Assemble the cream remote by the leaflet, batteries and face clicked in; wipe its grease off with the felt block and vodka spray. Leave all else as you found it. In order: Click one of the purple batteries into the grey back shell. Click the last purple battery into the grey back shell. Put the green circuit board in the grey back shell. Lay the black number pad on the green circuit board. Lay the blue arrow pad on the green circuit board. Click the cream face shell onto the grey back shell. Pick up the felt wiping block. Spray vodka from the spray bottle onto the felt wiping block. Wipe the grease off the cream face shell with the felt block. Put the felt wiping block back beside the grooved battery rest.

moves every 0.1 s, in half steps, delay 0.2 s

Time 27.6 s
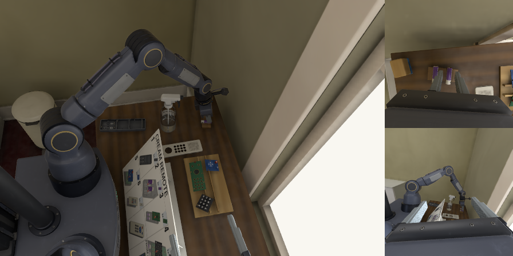C556 R514648286474510596594478528110e456612223 L536758433526597501505500400029e475643408

hold
hold
L497498500
L497496500
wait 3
L501512499500502500500
L506524497
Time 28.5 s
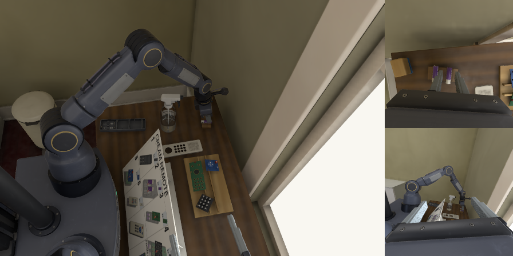C556 R514648286474510596593478528110e456612223 L536758433526597501505500400029e474643408

L504530499500502500500
L501524499
L499514499
hold
hold
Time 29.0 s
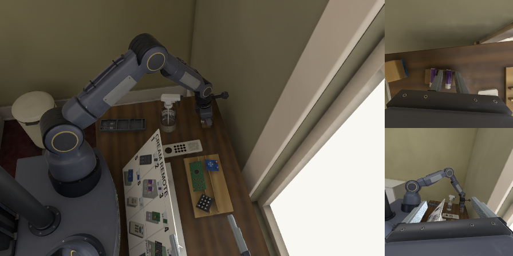C556 R514648286474510596593478528110e456612223 L537764433526597501503500400029e477648409

L497498500500500500478
hold
hold
hold
hold
hold
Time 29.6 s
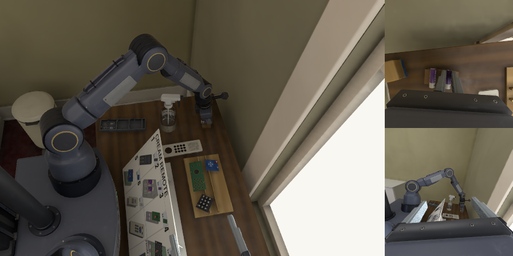C556 R514648286474510596593478528110e456612223 L537764433526597501503500400013e476648409

L500496500
L499484499
L497466500
L494440497501502499500
L493418493500506500500
L489398485500510500500
L483392478500514500500
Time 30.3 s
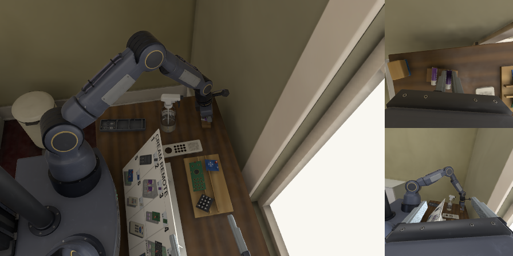C556 R514648286474510596593478528110e456612223 L537755433526596501502500400013e473640407

L473394468500522500500e443430485
L465398459499530501500e435434489
L458412454499536501500
L455430451499538501500
L454448453500540500500
